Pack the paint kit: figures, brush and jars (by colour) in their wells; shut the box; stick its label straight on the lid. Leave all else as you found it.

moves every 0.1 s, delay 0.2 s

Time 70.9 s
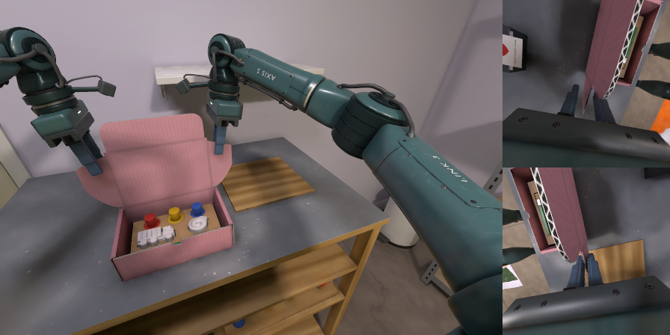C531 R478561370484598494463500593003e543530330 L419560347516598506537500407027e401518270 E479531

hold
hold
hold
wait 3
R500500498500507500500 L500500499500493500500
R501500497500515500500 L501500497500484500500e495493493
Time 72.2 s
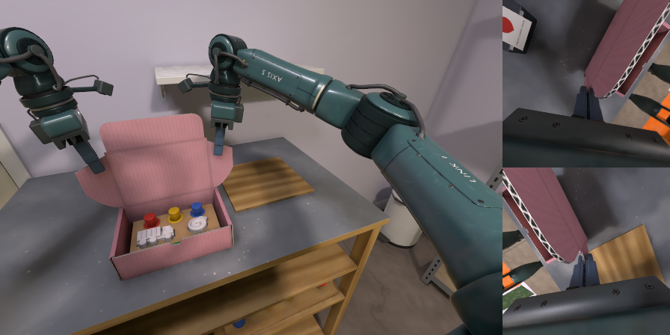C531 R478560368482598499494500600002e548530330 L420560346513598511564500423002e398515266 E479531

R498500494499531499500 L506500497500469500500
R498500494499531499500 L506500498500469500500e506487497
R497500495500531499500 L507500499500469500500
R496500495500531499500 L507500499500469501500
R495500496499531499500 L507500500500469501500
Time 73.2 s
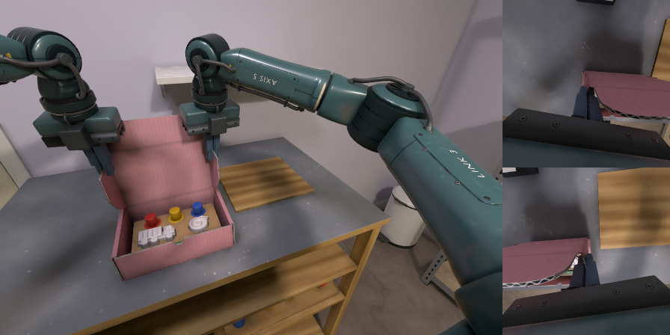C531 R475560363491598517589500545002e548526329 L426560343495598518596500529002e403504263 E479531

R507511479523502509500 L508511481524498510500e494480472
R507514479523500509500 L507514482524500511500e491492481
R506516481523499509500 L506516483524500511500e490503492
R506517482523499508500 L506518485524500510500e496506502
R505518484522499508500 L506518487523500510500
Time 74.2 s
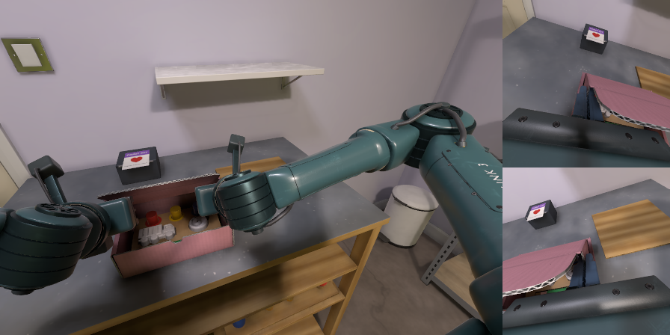C531 R481573346470551580594502534002e567534329 L433573327469553579592496539002e397500254 E479531

L500500502500499501514
hold
hold
R499500499
L500499499500500501500
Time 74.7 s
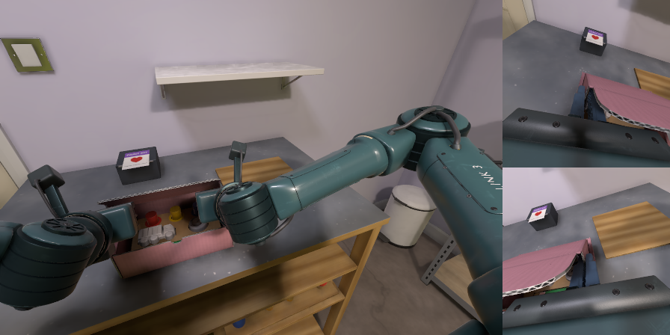C531 R481574346470550581594502534002e567535329 L433574327468550580592496539013e398501256 E479531

L503494492
L506490485500500500500e502490492
L505489483499501495500e495490483
L502491485497502490503
L496494489494502482503
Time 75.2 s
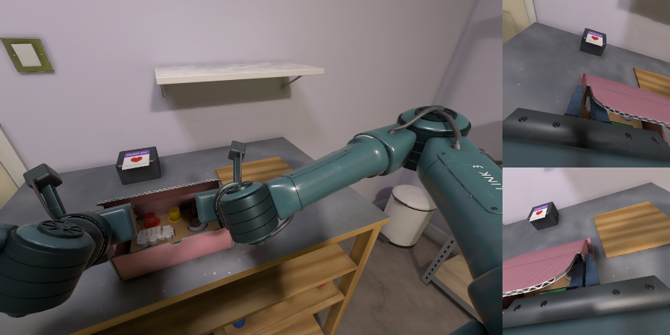C531 R481574346469550581594502535002e567535329 L435572324468550580592497539016e399499254 E479531

L493496493492503476500e453525456
L491497494491505471500
L490497494491505469500
L491494494491505469500e470537456
L492494494491505468503e477538464
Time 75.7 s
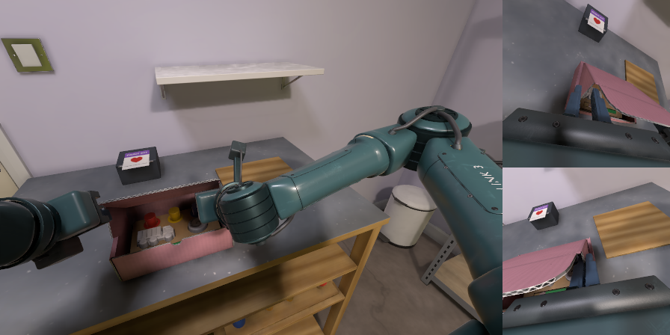C531 R481574346469550581594502535002e567535329 L433569318494566575587468536019e381506234 E479531

L493494494490506468500e484533471
L496493494490506468500
L499493495491506468500
L500493496491506468505
L502493496491506468500
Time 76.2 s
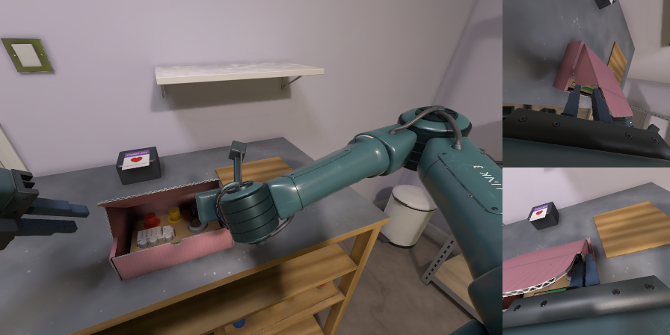C531 R481574346469550581594502535002e567535329 L429564315542567562559428538022e370525215 E479531

L503492497491505468500
L503492498491505468500
L502491498491506468504
L501491498491506468500
L502491499492505470500
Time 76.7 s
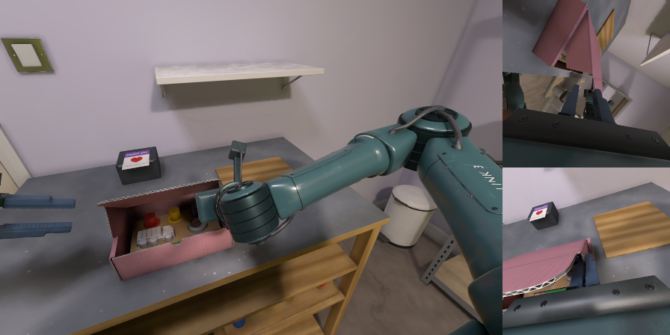C531 R481574346469550581594502535002e567535329 L429561313579538547513413548027e367537215 E479531

L509493502494503477500
L517495506495502484500
L521497508497502492500
L523499509499501497500e501499516
L523500509e502498515
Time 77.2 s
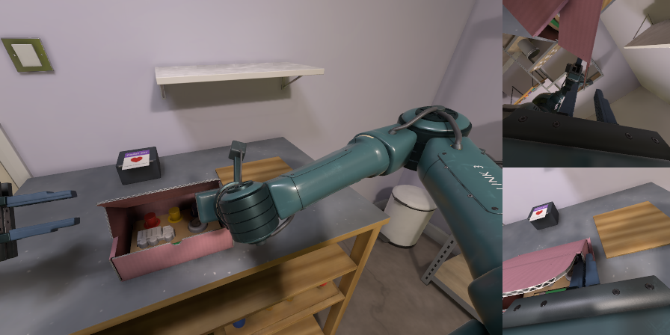C531 R481574346469550581594502535002e567535329 L432557314592502538477422559031e367545221 E479531

L521501508500500500469e502499513
L512500504
L504500501
hold
hold
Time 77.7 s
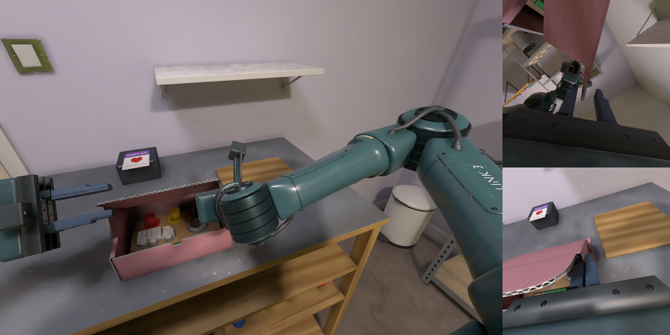C531 R481574346469550581594502535002e567535329 L443557318593500537476424560031e368545228 E479531

hold
hold
hold
hold
hold
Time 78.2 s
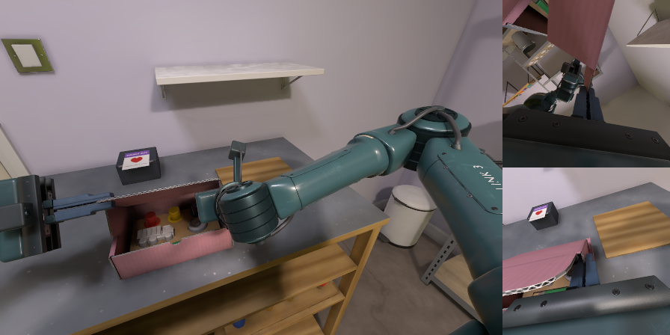C531 R481574346469550581594502535002e567535329 L443557318593500537476424560003e369545228 E479531

hold
hold
L500498501
hold
hold
hold
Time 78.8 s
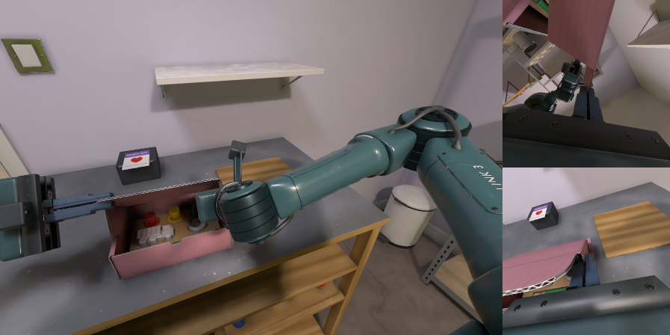C531 R481574346469550581594502535002e567535329 L443557318593501536477424561002e369545228 E479531

R500501499500499501514
hold
L500501500
L500501500
R501497496 L500501500500500500500
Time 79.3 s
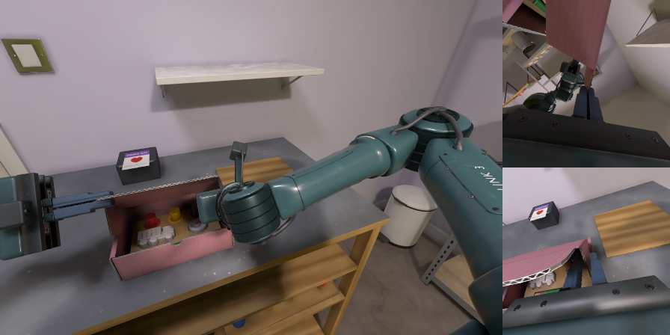C531 R481574346468550580593503535016e568535329 L443556319593500537476423560002e368545228 E479531

R504492488
R508489484500498499503
R512489487499494497500
R517491495496488493509
R522494504494481490500
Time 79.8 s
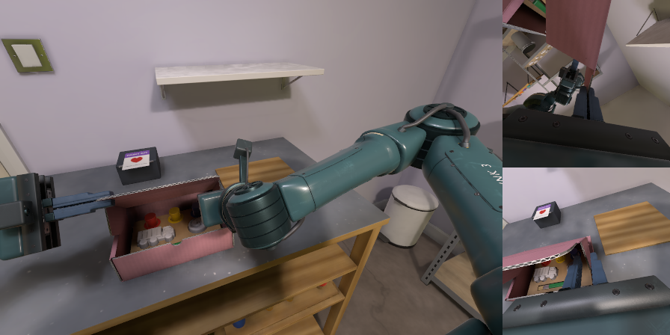C531 R484571341466551579593502538019e569534329 L443556319593500537476423560002e369545228 E479531

R522494508493475488510 L500501500503500501500
R520493508492472487500 L501503499509500503500
R513492507492471487515 L501504498513500505500
R503490505492471487500 L501505497514500505500
R495489503492470486519e494487501 L501507497519500507500
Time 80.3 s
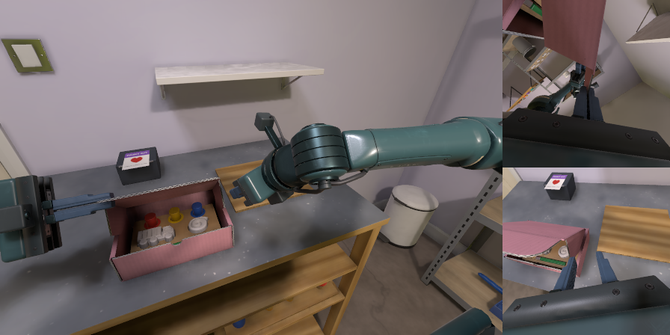C531 R495567343451568555569491572041e595532317 L443557318593500537479418553002e368546228 E479531

R490489501492470486500 L501510497527500510500
R488489499492470486520 L501511498533500512500
R487490498492470486500 L500512499535500513500
R483493496492471486521 L500512500535500513500e501510500
R475496492492472487500 L499512501535500513500
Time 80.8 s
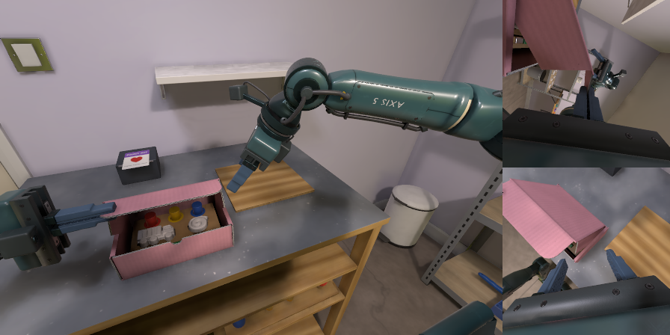C531 R491560344452586515517493598077e591526318 L444562317593500537496401511002e368551226 E479531

R466502488493475489516 L499511503535500513500
R460509484495480491500 L498511504535500512500
R457513482497485493507 L498509504529500510500
R458515482498488494500 L499505503519500507500
R462516486498492496500 L499503503512500504500
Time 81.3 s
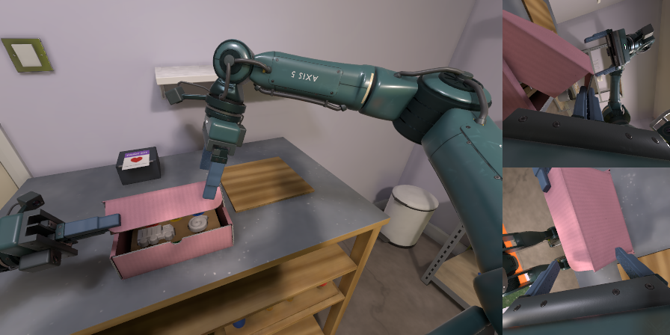C531 R474562337472595485472507596108e564523327 L443568318593500537520415451002e369558227 E479531

R468518490 L499502502510500503500
R477516496499499500495 L499502502510500503500
R486512502498500500500 L499502502510500503500
R492509506498500499493 L499502502510500503500
R496508507497500499500 L500501502510500503500
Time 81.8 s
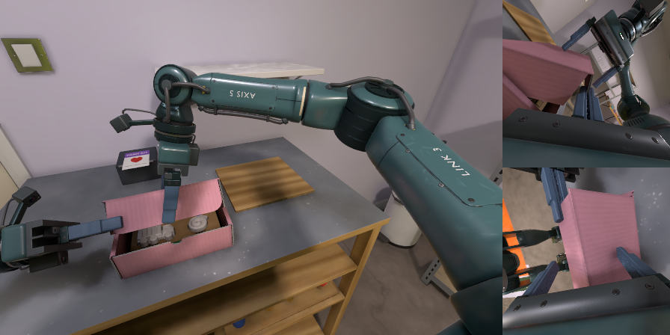C531 R457570332479595479463512592105e542526329 L442570319593500537527430434002e370561228 E479531

R498507506498500499490 L500500502508501503500
R499507504 L500499501505501501500
R499507502501500500489 L500498501503500500500
R500509501501500500500e501500500
R500509501501500500500
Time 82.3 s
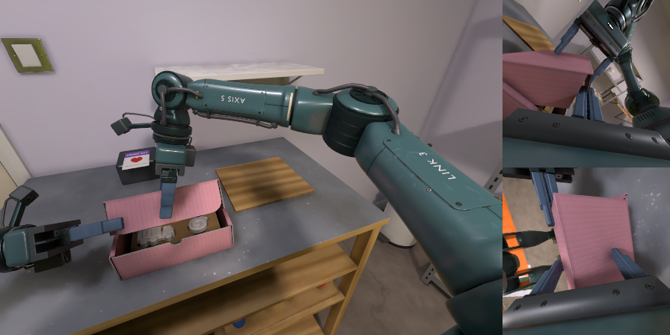C531 R455572335479595477463514592090e538528329 L442571320593501537530439427002e370562228 E479531

hold
hold
L501497499499500499510
R500510501500500500506 Le499496500
hold
